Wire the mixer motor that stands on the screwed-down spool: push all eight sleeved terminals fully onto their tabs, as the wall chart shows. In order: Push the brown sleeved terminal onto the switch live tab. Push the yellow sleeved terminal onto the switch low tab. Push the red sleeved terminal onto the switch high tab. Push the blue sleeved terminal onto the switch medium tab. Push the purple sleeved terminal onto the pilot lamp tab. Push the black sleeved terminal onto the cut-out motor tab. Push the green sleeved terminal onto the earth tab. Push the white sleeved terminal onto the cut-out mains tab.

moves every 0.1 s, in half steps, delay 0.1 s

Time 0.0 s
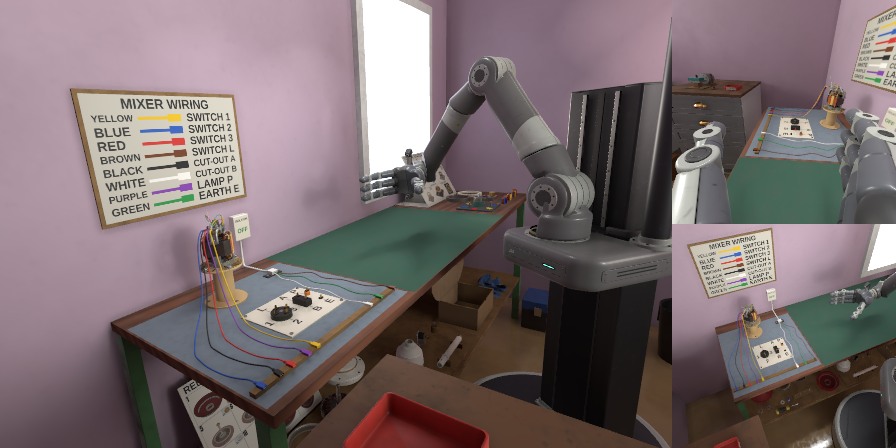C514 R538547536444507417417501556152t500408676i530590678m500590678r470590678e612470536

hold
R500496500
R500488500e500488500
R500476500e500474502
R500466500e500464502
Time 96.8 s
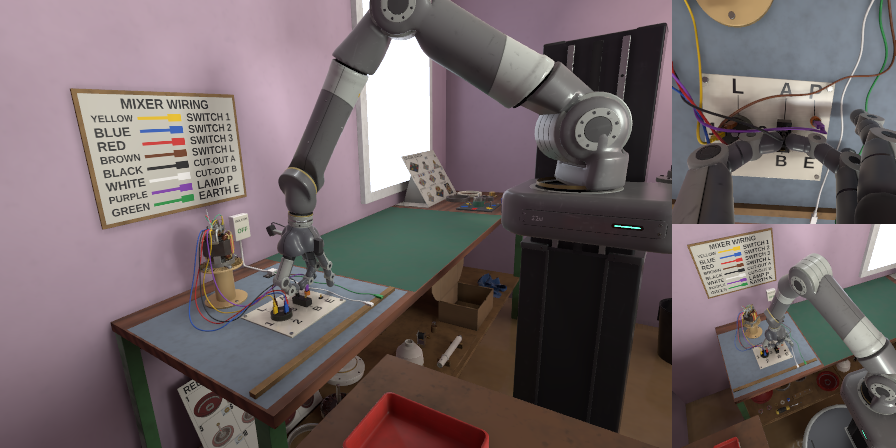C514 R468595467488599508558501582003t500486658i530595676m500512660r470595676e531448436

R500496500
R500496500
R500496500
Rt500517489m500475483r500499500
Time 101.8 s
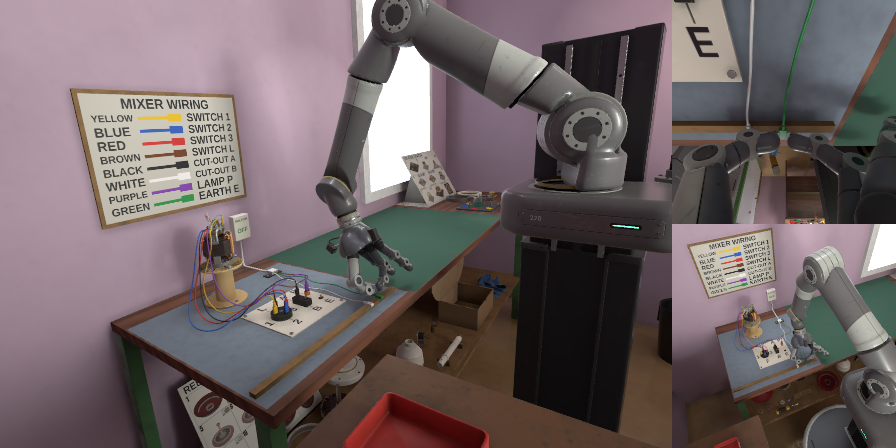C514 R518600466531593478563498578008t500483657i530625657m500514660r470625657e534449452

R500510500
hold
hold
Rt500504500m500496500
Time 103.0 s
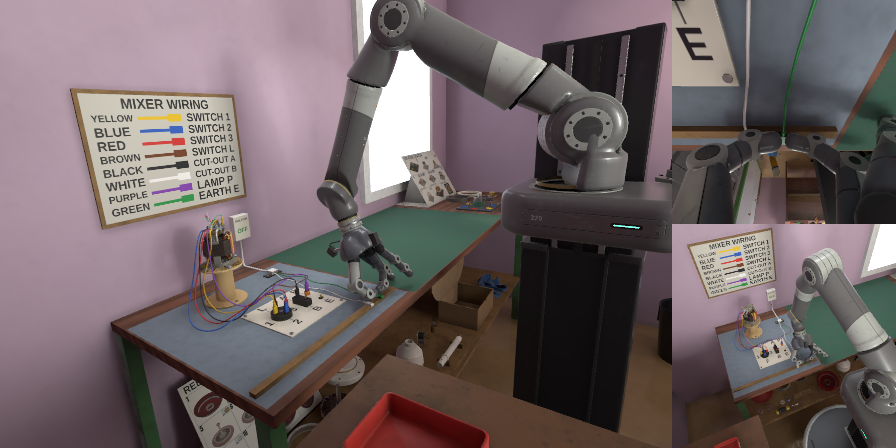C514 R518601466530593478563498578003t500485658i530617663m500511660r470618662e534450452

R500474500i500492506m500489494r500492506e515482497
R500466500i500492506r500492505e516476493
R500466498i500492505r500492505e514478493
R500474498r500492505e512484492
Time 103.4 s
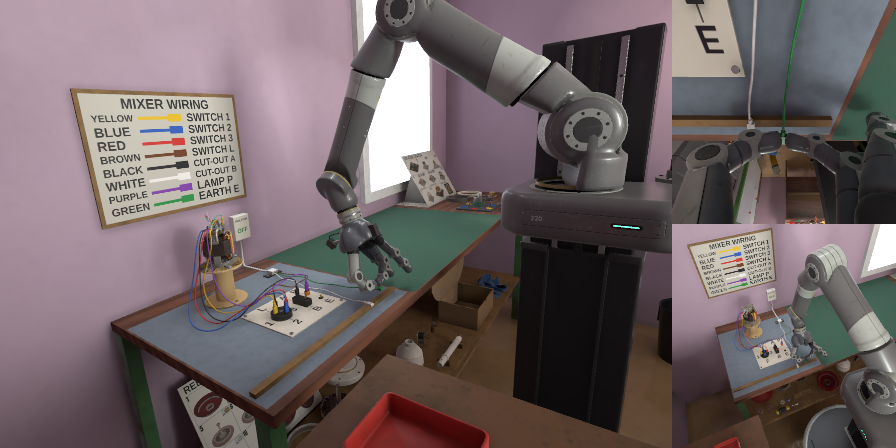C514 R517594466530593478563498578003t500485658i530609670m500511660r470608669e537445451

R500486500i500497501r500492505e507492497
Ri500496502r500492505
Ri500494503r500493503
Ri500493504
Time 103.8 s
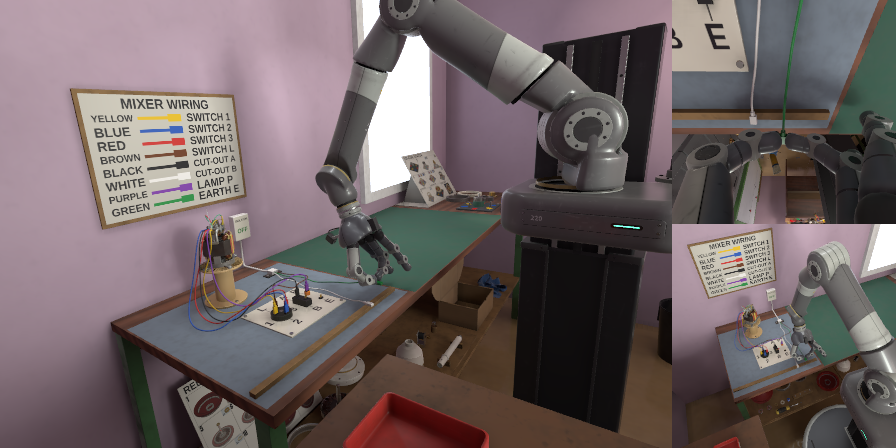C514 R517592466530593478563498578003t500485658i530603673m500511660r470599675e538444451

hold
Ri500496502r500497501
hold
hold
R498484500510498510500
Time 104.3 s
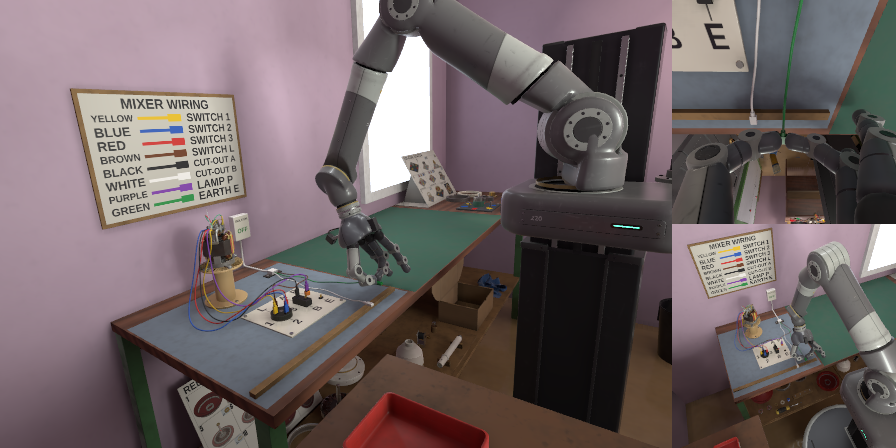C514 R517592466530593478563498578003t500485658i530597676m500511660r470595676e538444451

R494468499519496523500
R482462496524496528500
R467466499525496526500i500498500
R453476500523496526500
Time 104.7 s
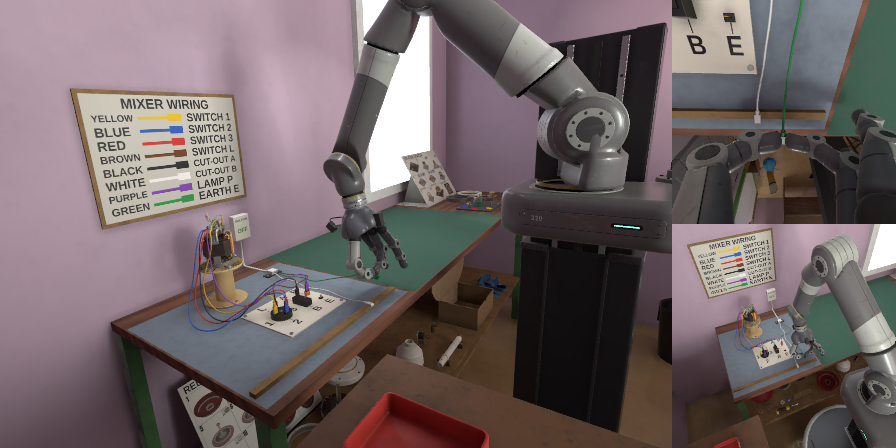C514 R514586466515599493561497579003t500485658i530596676m500511660r470595676e547433441

R447486500523496526500
R446494502522496528500
R444502502522496528500
R445510506524498528500
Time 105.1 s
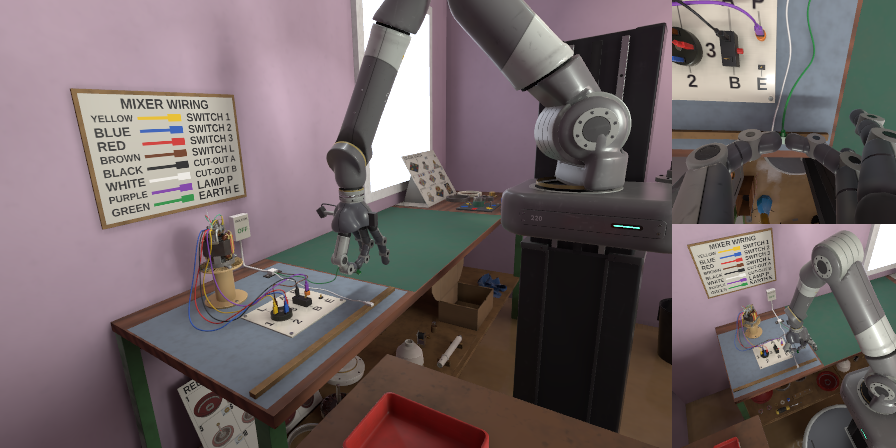C514 R502584466495599509559496580003t500485658i530594676m500511660r470594676e548430432

R447516506524496528500
R449522507524496528500
R453528508524496528500
R459532509525496526500
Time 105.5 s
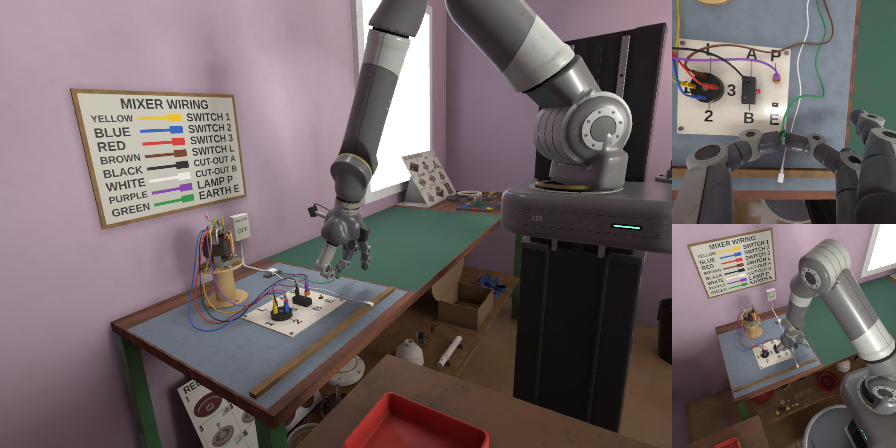C514 R491587468476594524559494581003t500485658i530594676m500511660r470594676e543433425

R465532510524496528500e449558435
R475530509524496528500e451564435
R486528507524498528500
R492522506524498528500
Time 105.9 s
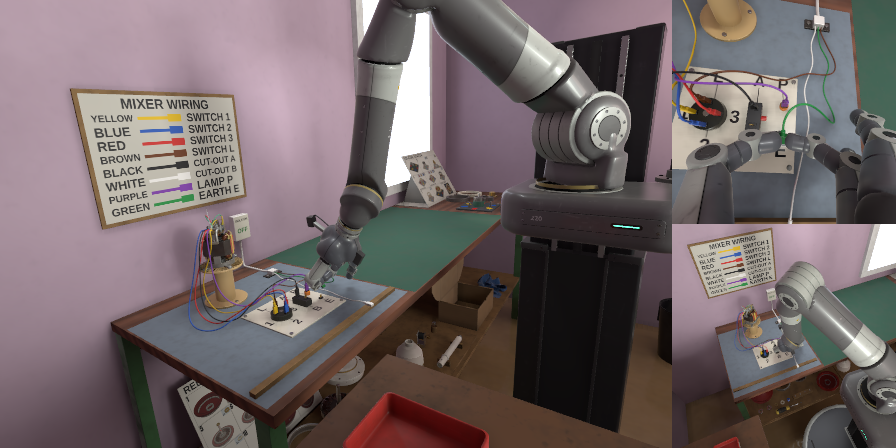C514 R482594470455580540557491581003t500485658i530594676m500511660r470594676e531449409

R497514505523496526500
R500508502515498516500
R502504500506500508500
hold
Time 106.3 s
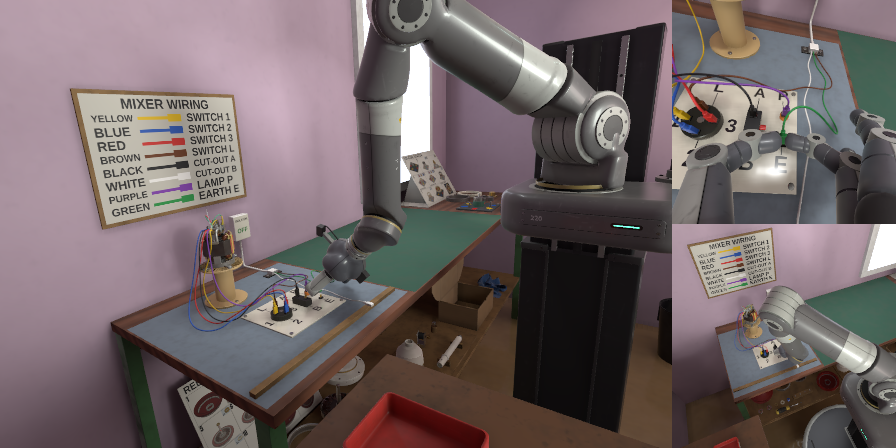C514 R481596471444567549557489581003t500485658i530594676m500511660r470594676e526458402

hold
R500502500
hold
hold
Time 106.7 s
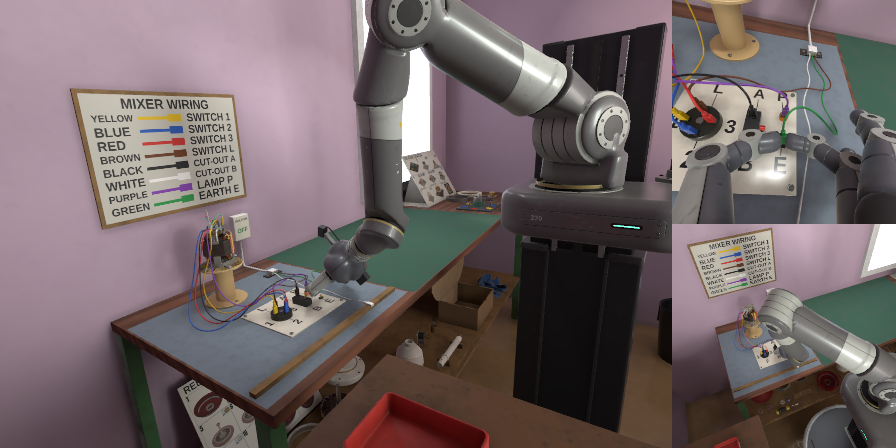C514 R481596472443566549558489581003t500485658i530594676m500511660r470594676e526458402

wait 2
R500504500
R500508500
R500508500
R500506500
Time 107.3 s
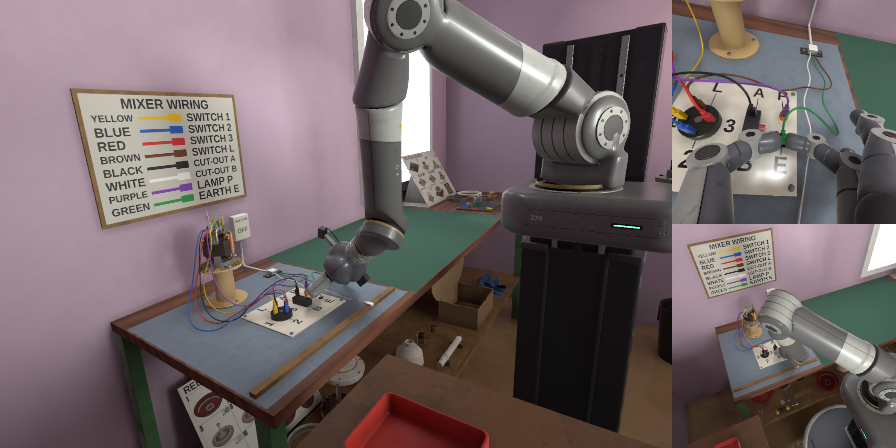C514 R481597472443566549557489581003t500485658i530594676m500511660r470594676e525460402

R502504498498500498500
R505502495495500495500t500508495m500490495
R507500495489502485500
R505498497481502477500
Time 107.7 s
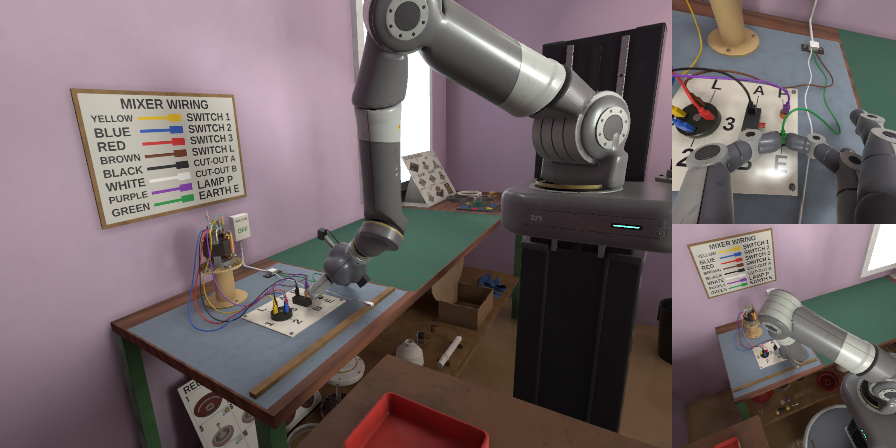C514 R482598471446569547557490581003t500485658i530594676m500511660r470594676e526456404

R502498500478502472500
R502498502476502472500
R502498500476504472500
R500496502476504472500
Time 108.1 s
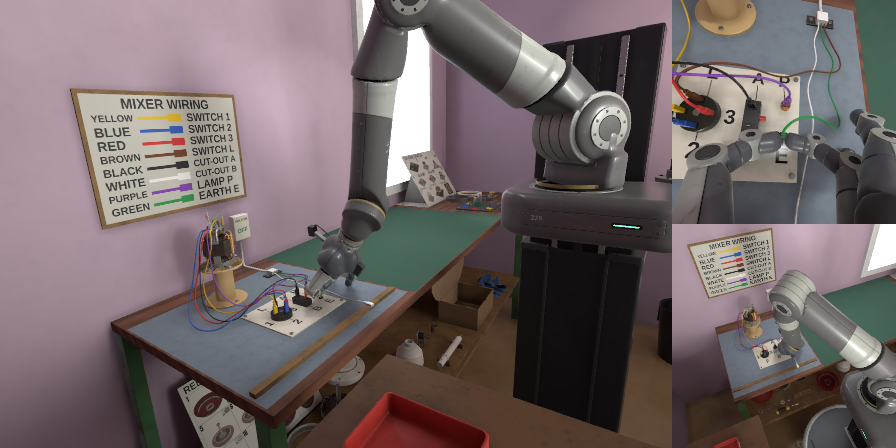C514 R482598471462585535557492582003t500485658i530594676m500512660r470594676e531446418

R498496502476502472500
R497498503478502472500
R499498504478502472500
R500498502477502474500
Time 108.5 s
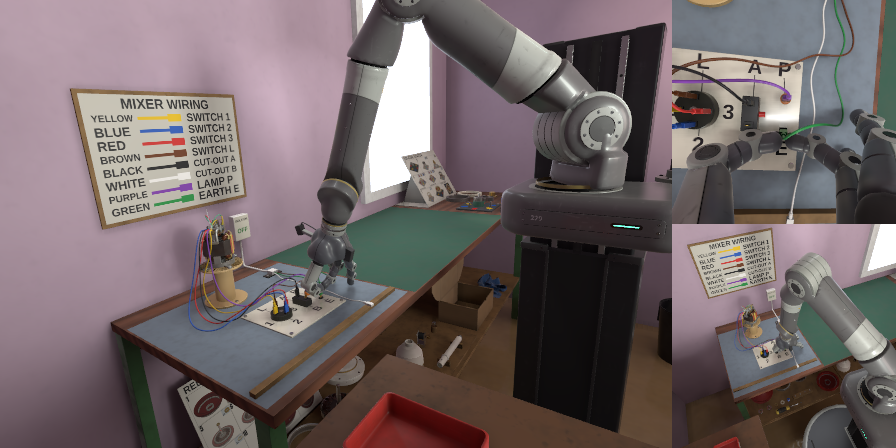C514 R483597471482596521557493582003t500485658i530594676m500512660r470594676e534444432

R500500502485502484500
hold
hold
R500500498498500500500
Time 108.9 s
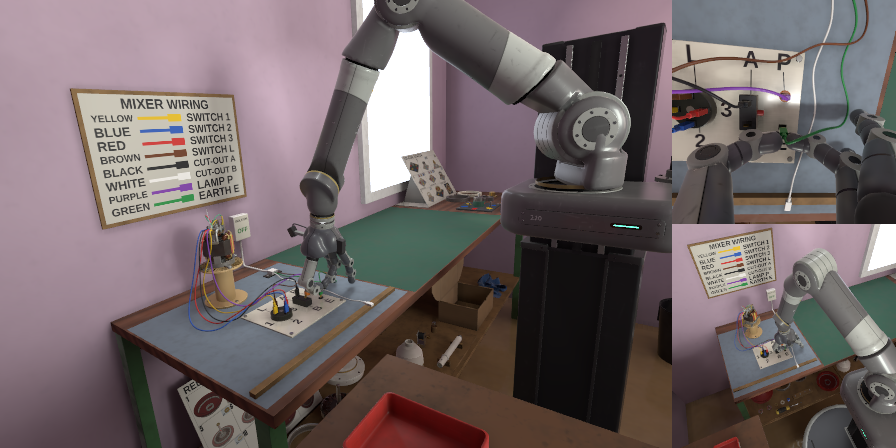C514 R483597471492599513558494582003t500486658i530594676m500512661r470594676e534445437

hold
hold
hold
R498502500t500511493i500502499m500482489r500502499
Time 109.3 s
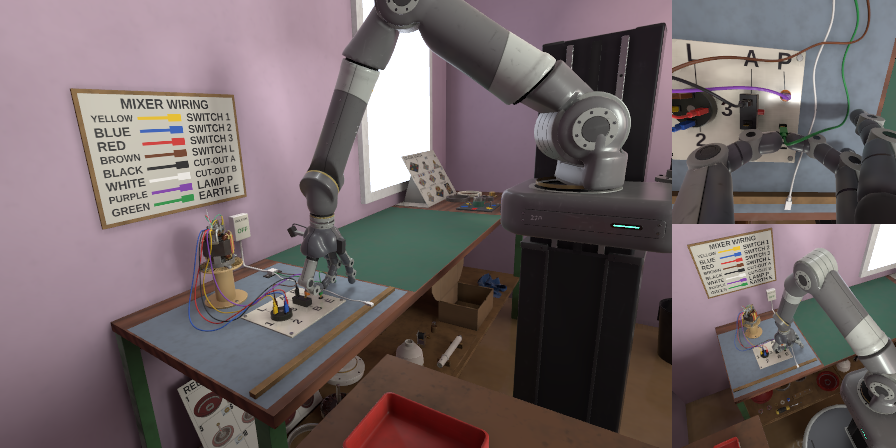C514 R483597471492599512558495582003t500486658i530594676m500512661r470594676e534445438

R498504500t500514491m500477485
R498508500i500501500r500501500
R500514500t500515490m500476484
R500518500i500499501r500499501
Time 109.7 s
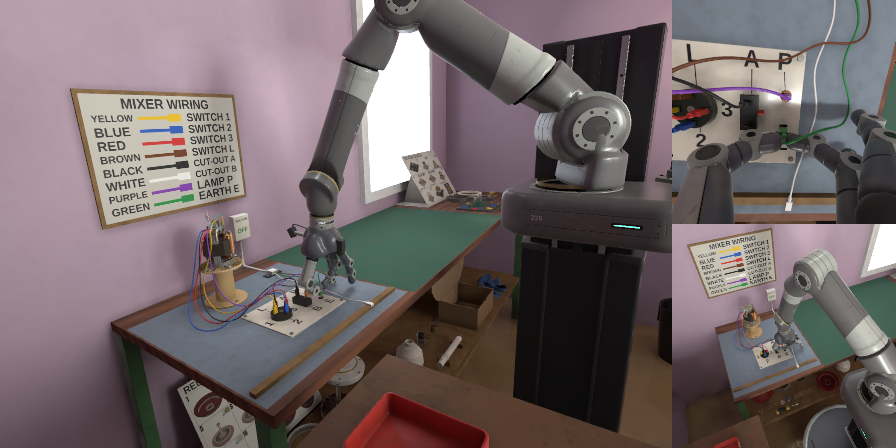C514 R482598471492599512558495582003t500486658i530596675m500512660r470596675e533445438

R500522500m500476485
R500524500
R500528500
hold
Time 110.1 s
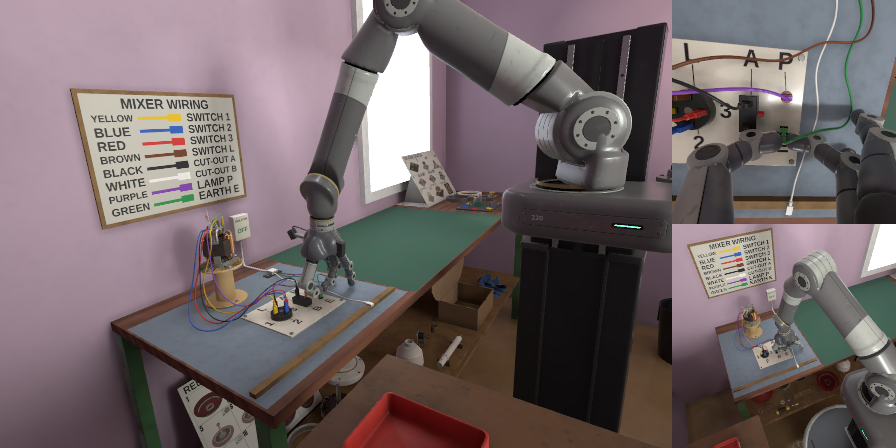C514 R482600471491599512558495582003t500486657i530595676m500513660r470595676e532446438

hold
R500514500
R500506500
R500500500
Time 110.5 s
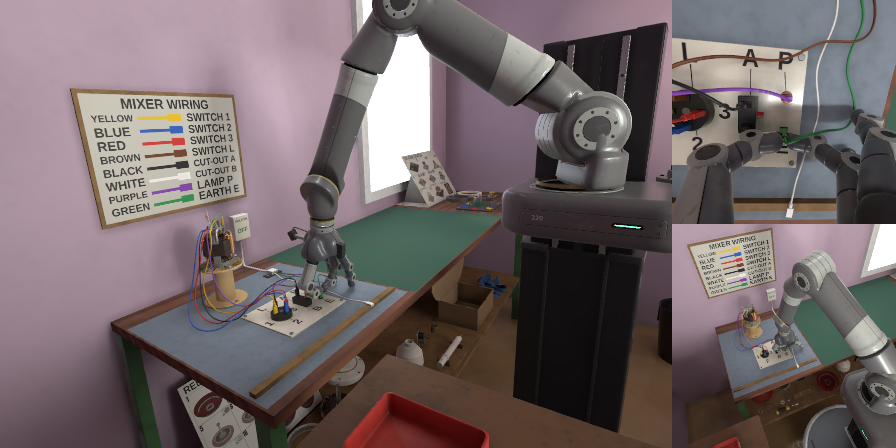C514 R482600471491599512558495581003t500486657i530595676m500513660r470595676e533446438

R500494500t500514491i500499500m500475484
hold
hold
R500496498
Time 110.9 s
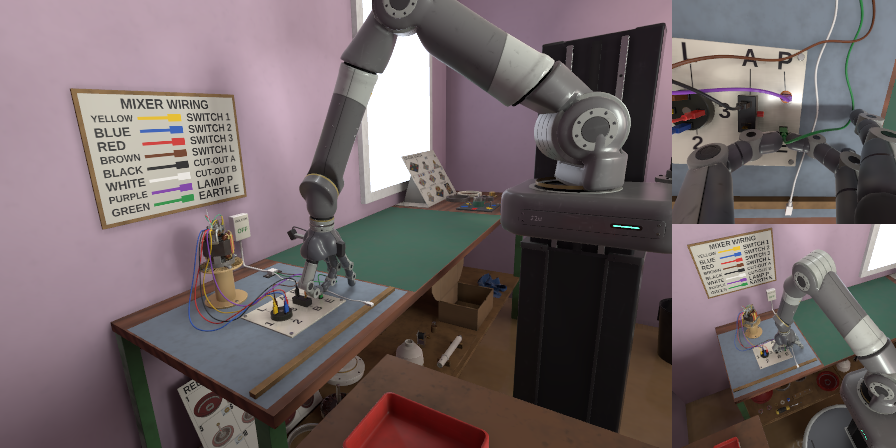C514 R482599471492599512558495582003t500486658i530594676m500512661r470595676e533446438

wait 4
Rt500508495m500487492
Rt500499500m500499500
Rt500498500m500501500
Rt500497500m500503500
Rt500497500m500503499
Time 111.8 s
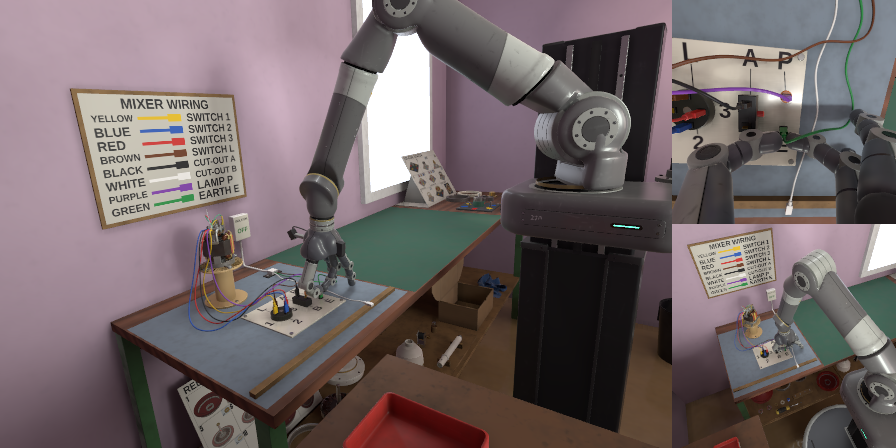C514 R482599471492599512558495582004t500485658i530594676m500512661r470595676e533446438

Rm500503500
Ri500514493m500501500r500514492
Ri500517491r500519489
Ri500521488m500500499r500523485
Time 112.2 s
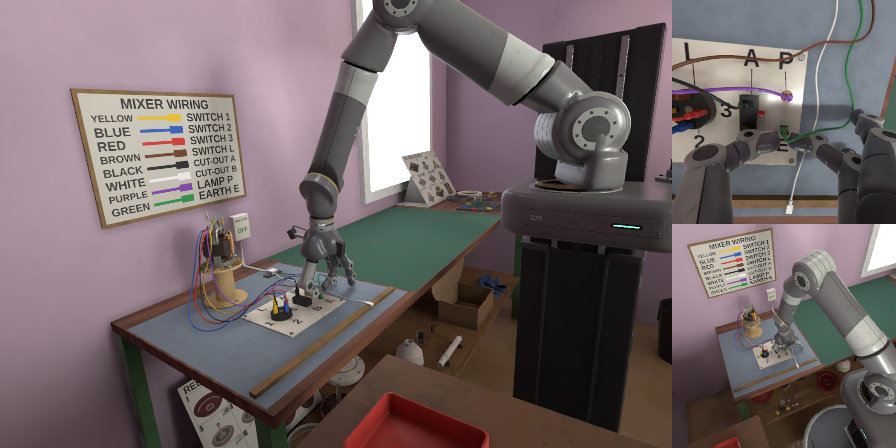C514 R482599471492599512558495582009t500483658i530600674m500515661r470601673e533446438

Ri500518487r500517488
Ri500513490r500511491
Ri500509493r500507495
Ri500505496r500504497
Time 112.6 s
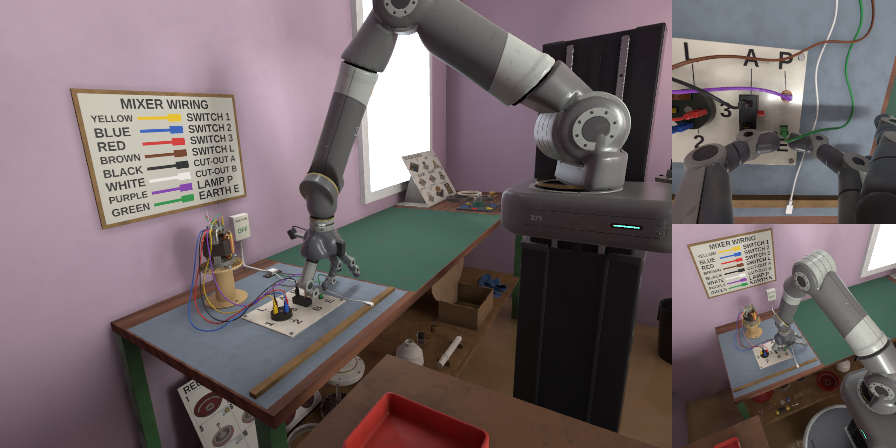C514 R483599471492599512558495582009t500483658i530619661m500515660r470620660e533446438

R502496498
R508486494
R517474488i500502498r500501499
R530464478i500504496e530464486
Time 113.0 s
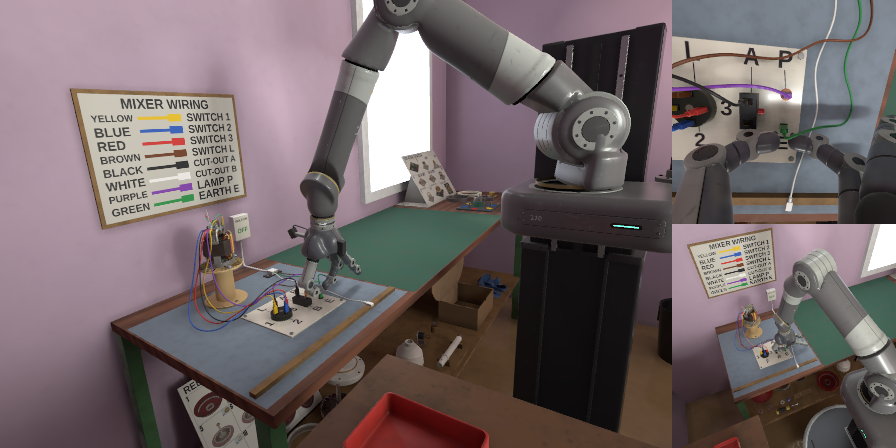C514 R484597470492599512558495582009t500483658i530621660m500515660r470623659e535443437

R542458471495500493500e537460492
R553456467488500483500e538464505
R561464467481500475500e531474517
R569478467478502472500e519486523
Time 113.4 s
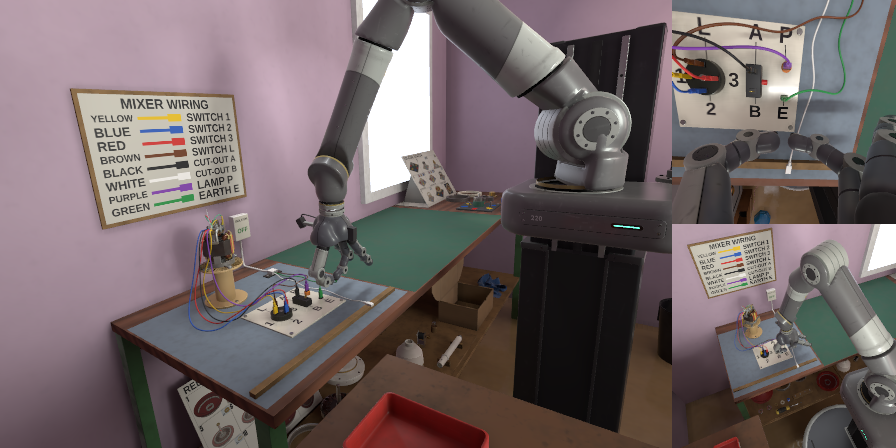C514 R494587463499600506557495582009t500483658i530622660m500515660r470623659e544435437

R568496470478502470500e504504528
R557514476478500470500
R538524486478500472500
R520528494478502472500
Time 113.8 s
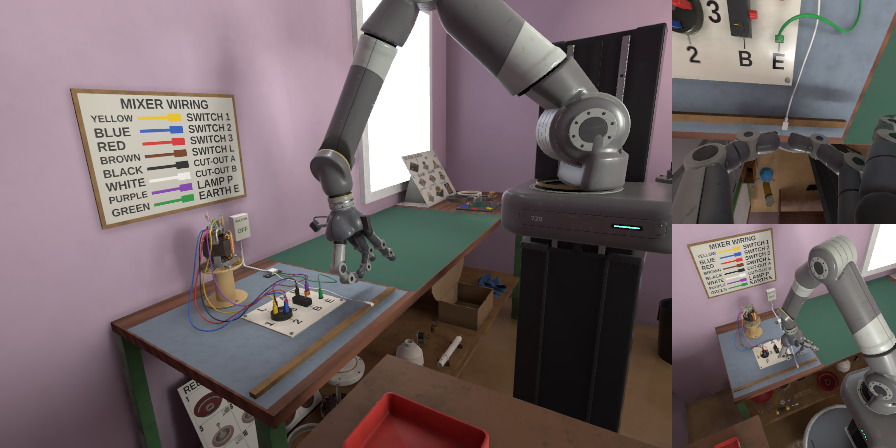C514 R508588457520597490557496582009t500483658i530622660m500515660r470623659e542438443

R509524498483502478500
R502512500490500490500
R502502500497500497500
hold
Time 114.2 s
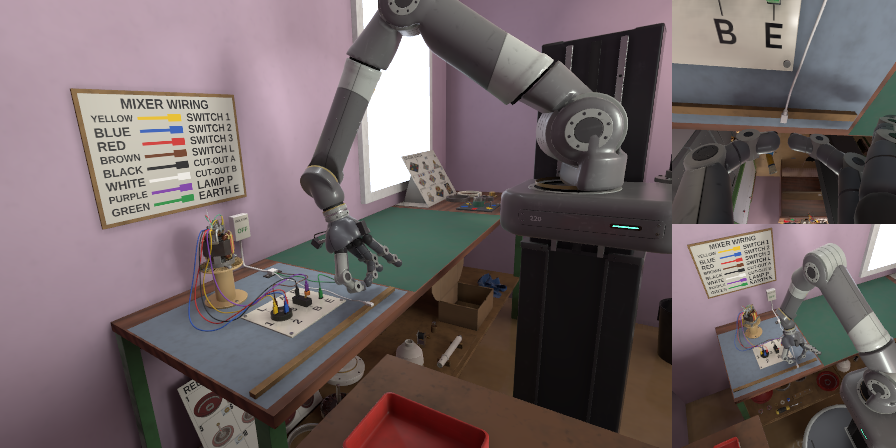C514 R510591456532593480557498582009t500483658i530622660m500515660r470623659e537444447

hold
hold
hold
hold
R502524502500510500500
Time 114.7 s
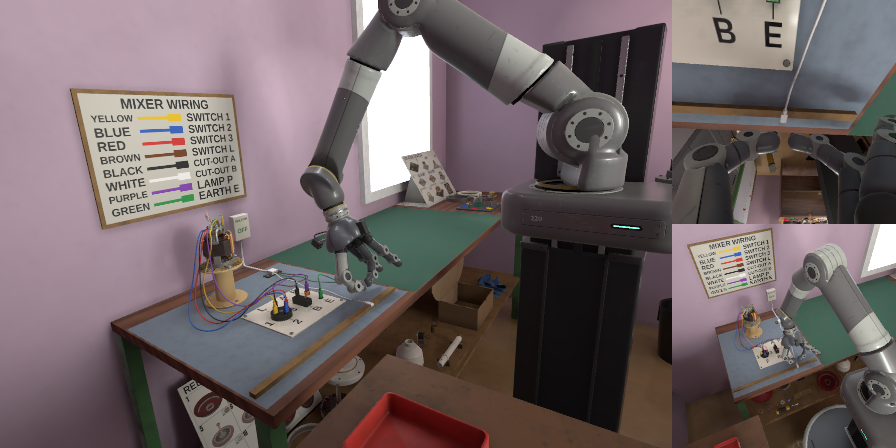C514 R510591456532593480557498582009t500483658i530622660m500515660r470623659e537444447

R503546503500520500500
R502544502500514500500
R502530502
R502518500
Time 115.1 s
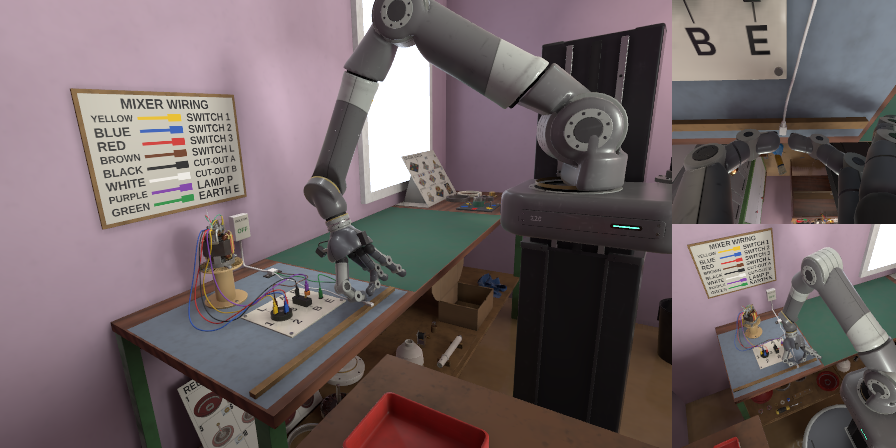C514 R510599456530592477565498576009t500483658i530622660m500515660r470623659e533450450

R500510500
hold
hold
Rt500504500i500503497m500496500
